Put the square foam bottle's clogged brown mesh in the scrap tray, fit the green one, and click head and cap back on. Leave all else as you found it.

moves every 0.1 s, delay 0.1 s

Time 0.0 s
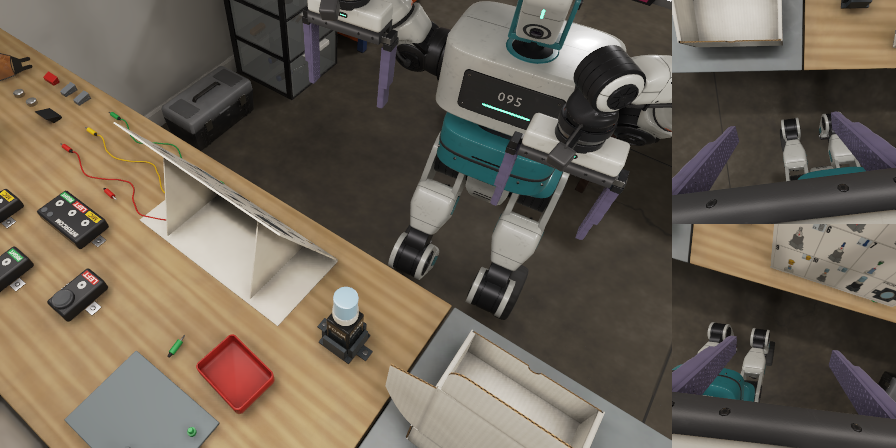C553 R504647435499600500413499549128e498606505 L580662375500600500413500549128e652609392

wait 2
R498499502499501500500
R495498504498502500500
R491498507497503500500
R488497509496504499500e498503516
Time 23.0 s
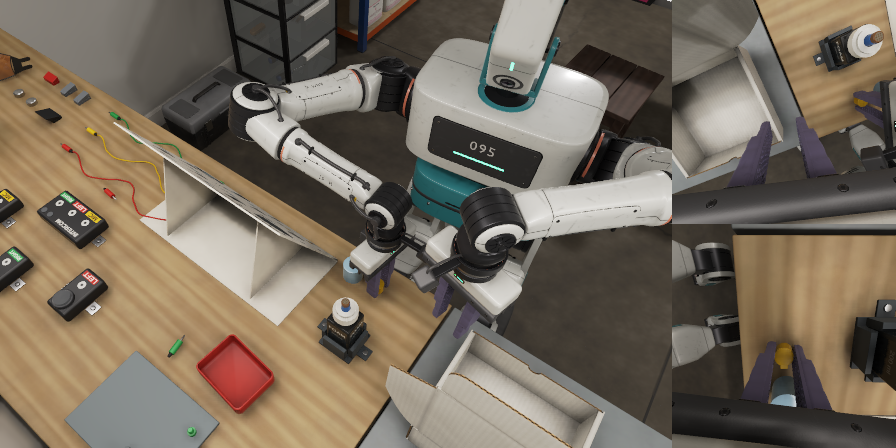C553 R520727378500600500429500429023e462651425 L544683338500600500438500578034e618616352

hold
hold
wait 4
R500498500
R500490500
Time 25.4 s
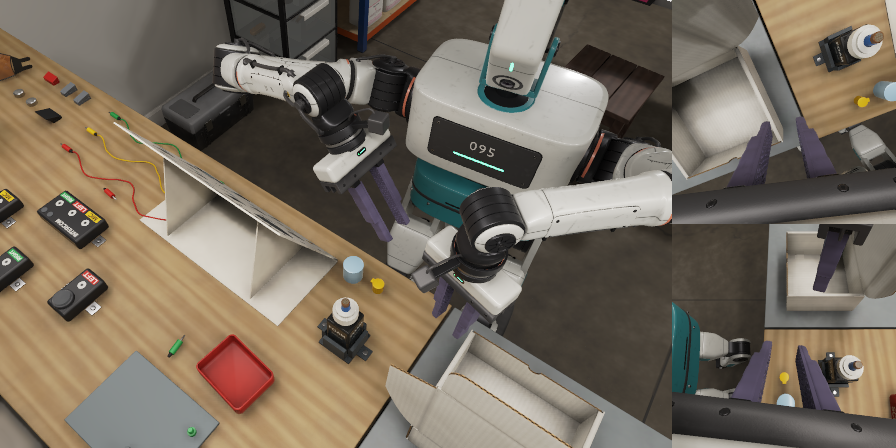C553 R523672375548580464431509428034e450649454 L544683338500600500438500578034e618616352

R501497500499500498500
Re500497503
hold
hold
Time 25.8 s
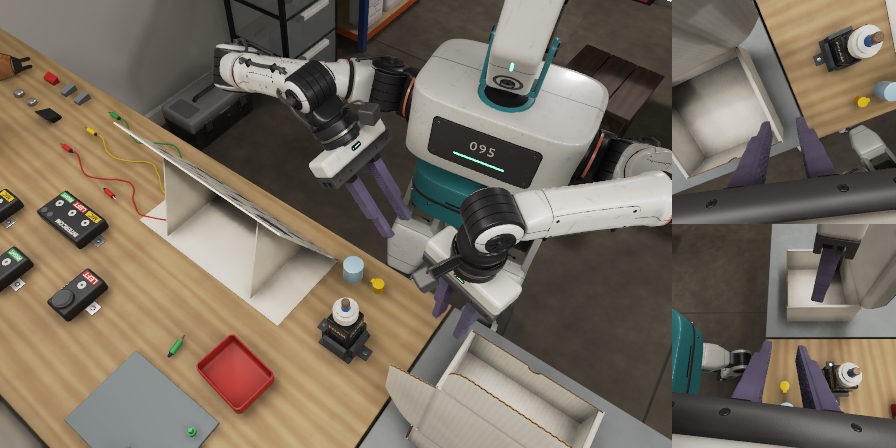C553 R524670375552576462432510428034e450650456 L544683338500600500438500578034e618616352

B500500499
B501500491
B504500475
R499500500 L499500500 B508500458
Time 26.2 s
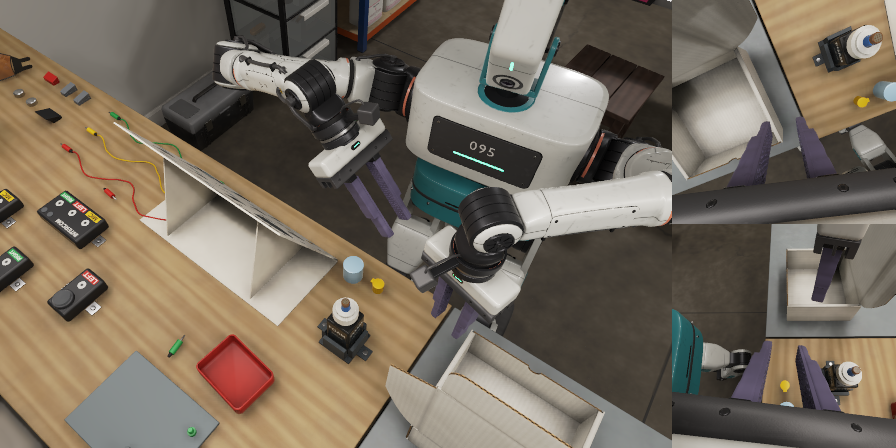C553 R523670376552576461431510428034e450650458 L543683338500600500438500579034e617615351

R498500500 L498500500 B511499445
B513499437
L499500501 B513499434
B513500437
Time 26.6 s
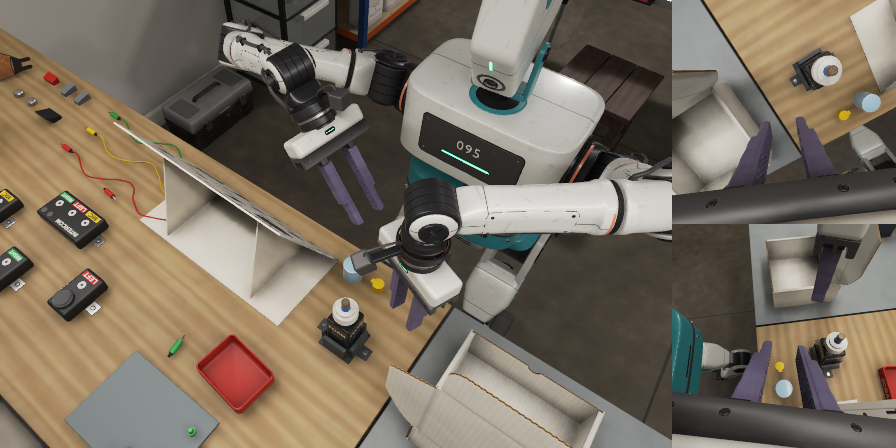C553 R510670382545576454421510440034e451650475 L523683343500600500451500587034e599616344

B511500446
B508500459
B505499475
L501500499 B502500490
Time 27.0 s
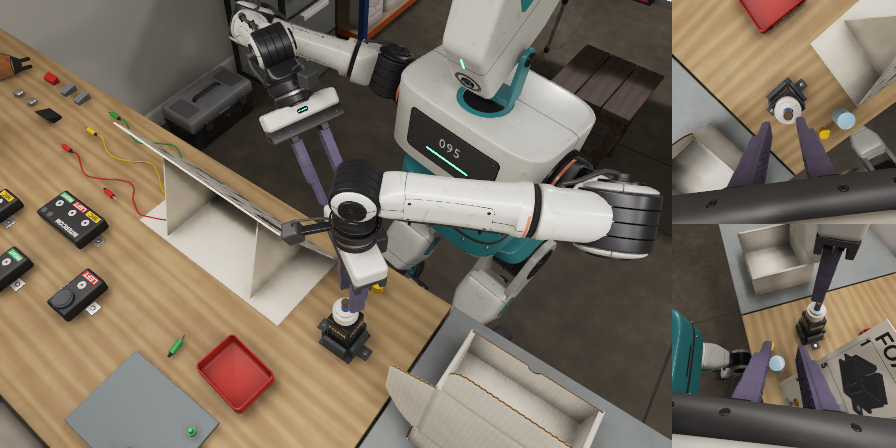C553 R497670391537576447412510454034e454650493 L504683350500600500467500594034e578616339

R501500499 L501500499
hold
hold
L500500500
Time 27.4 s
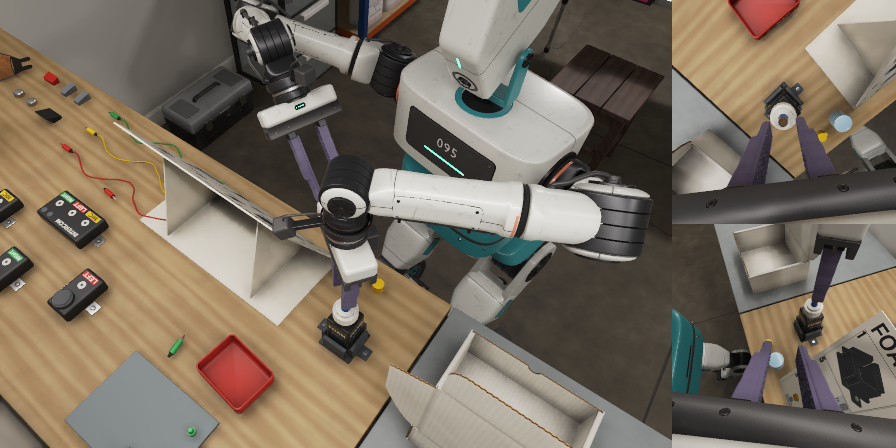C553 R496670392536576446411510455034e455650494 L502683351500600500468500595034e577616338

hold
hold
hold
L501505500500500500494
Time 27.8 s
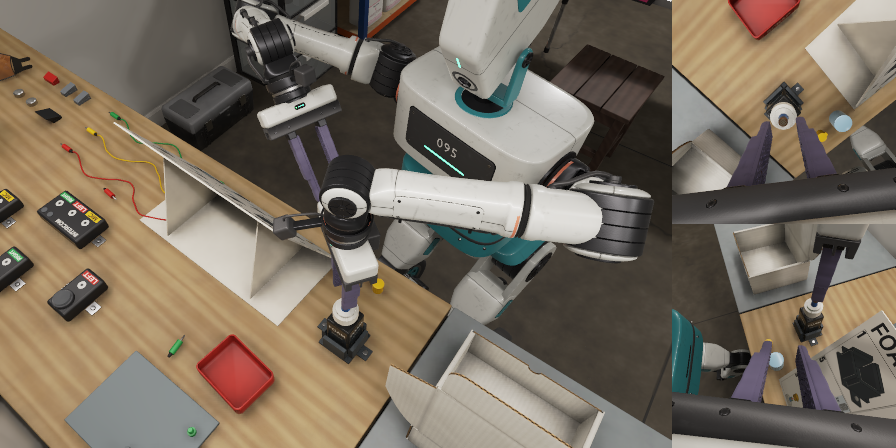C553 R496670392536576446411510455034e455650494 L502683351500600500468500595034e577616338

L501510500
L502514500
L502514500
L501512500
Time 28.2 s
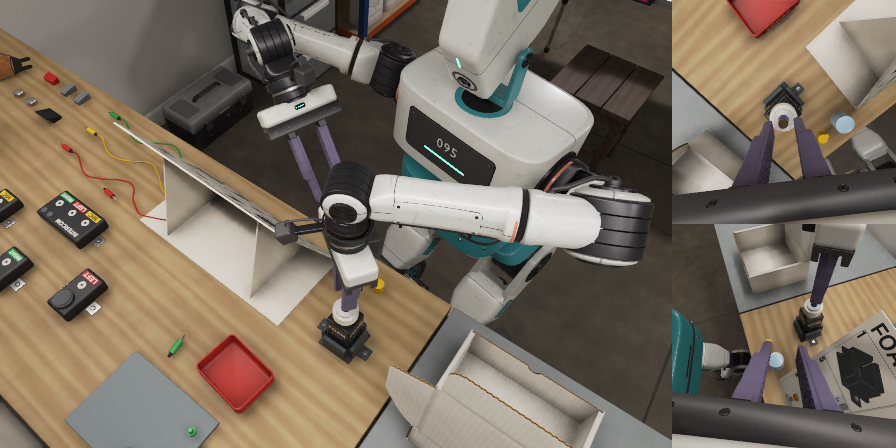C553 R496670392536576446411510455034e455650494 L503687351500600500468500595028e577617337

L500508499
L500505499
L500502500
hold
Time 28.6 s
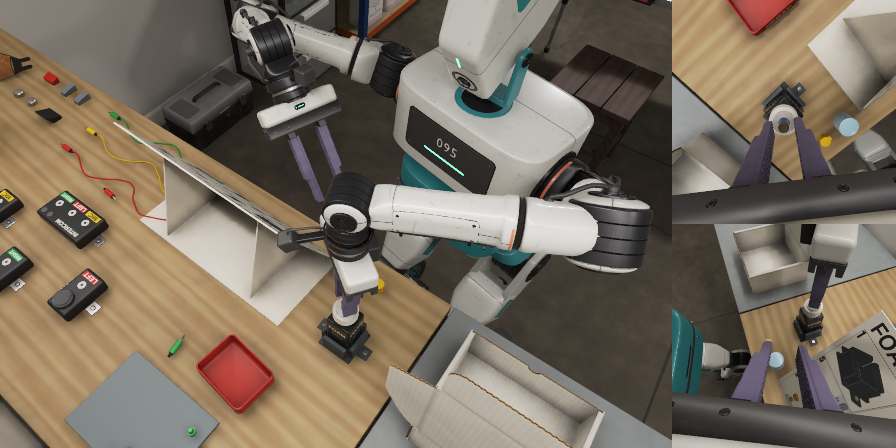C553 R496670392536576446411510455034e455650494 L503691351500600500468500595028e577618336

L500500500500500500472
hold
hold
hold
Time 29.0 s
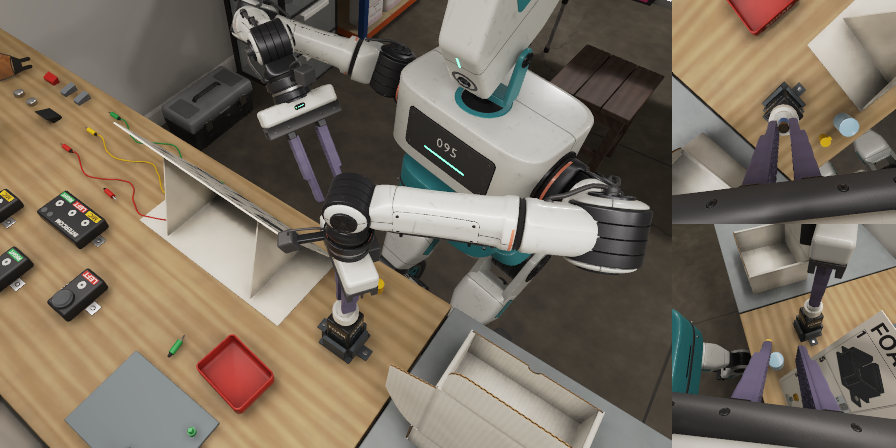C553 R496670392536576446411510455034e455650494 L503691351500600500468500595013e577618336

L500499500
L500495500
L500490500
L500487500
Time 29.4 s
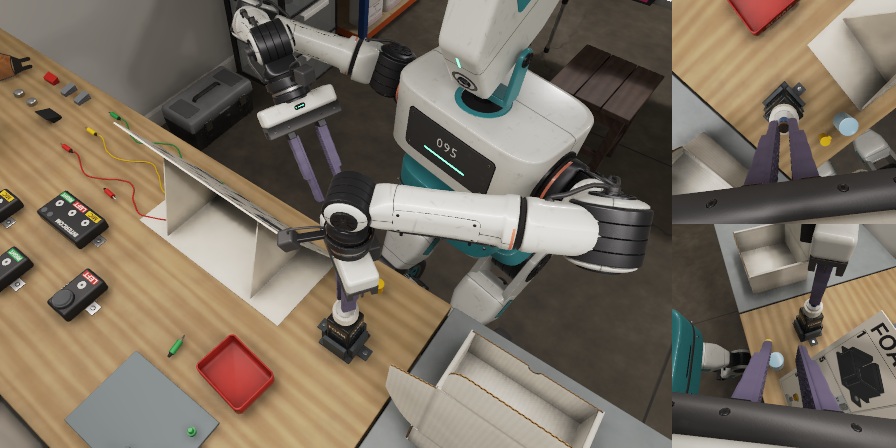C553 R496670392536576446411510455034e455650494 L503689351500600500468500595013e577618336

L500487501
L500488501e501494505
L500490500
L500494500
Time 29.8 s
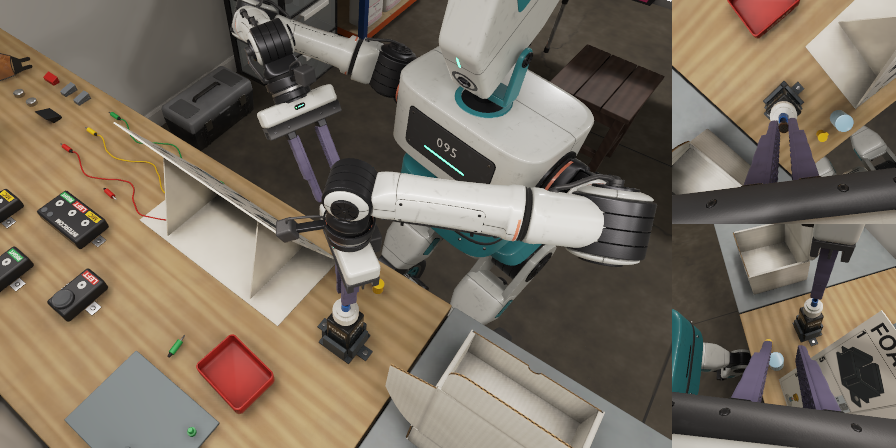C553 R496670392536576446411510455034e455650494 L503684351500600500468500595013e577616337

hold
hold
L491499496500499501500
L480499493500498502500
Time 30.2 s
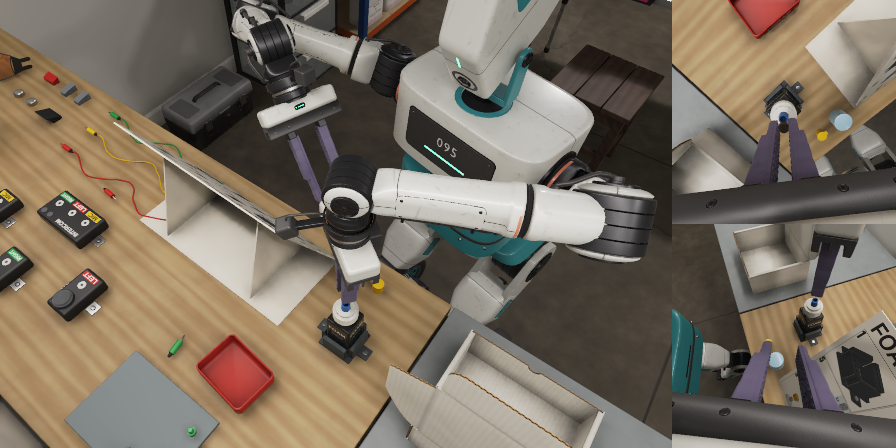C553 R496670392536576446411510455034e455650494 L503683351500600500468500595013e577615338

L468502489500498504500
L458505485500496507500
L454512484501495509500e478515504
L453519483501494511500e479516503
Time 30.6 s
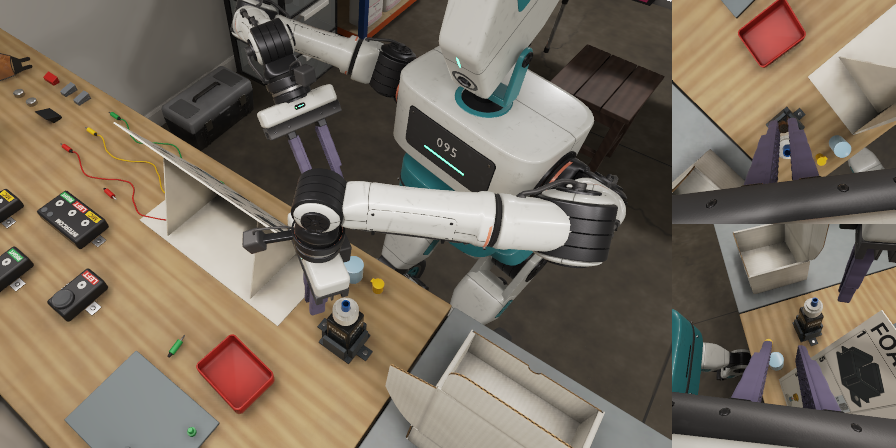C553 R496670392536576446411510456034e455650494 L488684345493600501463496593013e569620339

L453523483500493511500
L453524483500493511500
L453525484501494511500
L455526484501494511500
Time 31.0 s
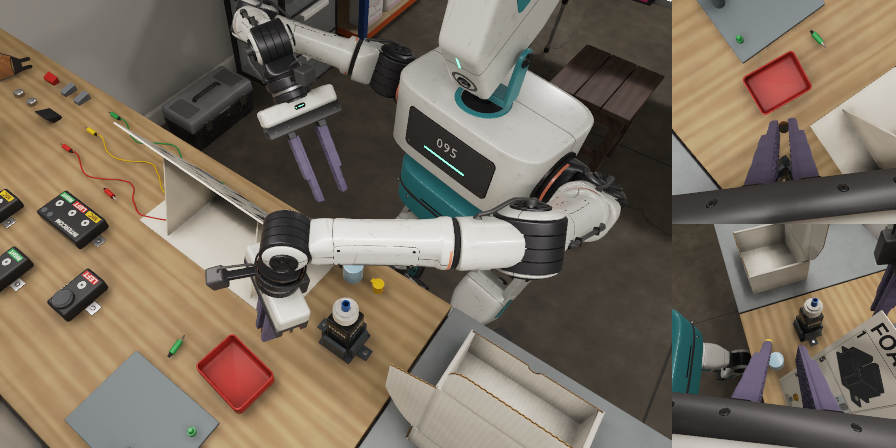C553 R496670392536576446411510456034e455650494 L467694338478597501456489589013e559629340

L463531487500495509500
L472534490499496507500
L484530494500497505500
L494522498
